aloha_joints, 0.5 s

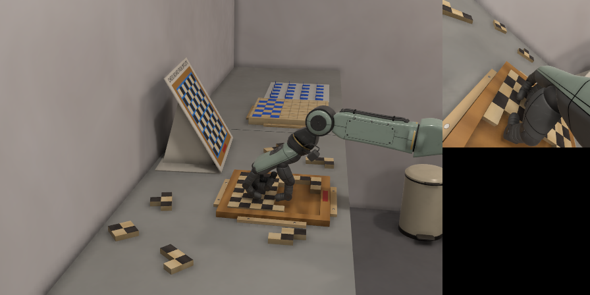R joints -18 1 93 6 -57 -13, 553 197 24, 3 -2 -100, 87 49 2, 19, tips 23 30 128, 23 83 131, 8 53 89, -13 48 79. Torso joints 826. Base. Camera -225 1291 660, 61 -71 -34, -76 -65 0
[-0.323, 0.019, 1.625, 0.113, -0.988, -0.230, 0.17, 0.023, 0.030, 0.128, 0.023, 0.083, 0.131, 0.008, 0.053, 0.089, -0.013, 0.048, 0.079, 0.826, 0.000, 0.000, 0.000]

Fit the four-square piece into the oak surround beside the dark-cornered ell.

[-0.323, 0.023, 1.755, 0.104, -1.121, -0.213, 0.17, 0.023, 0.030, 0.128, 0.023, 0.082, 0.131, 0.008, 0.053, 0.089, -0.013, 0.048, 0.079, 0.826, 0.000, 0.000, 0.000]
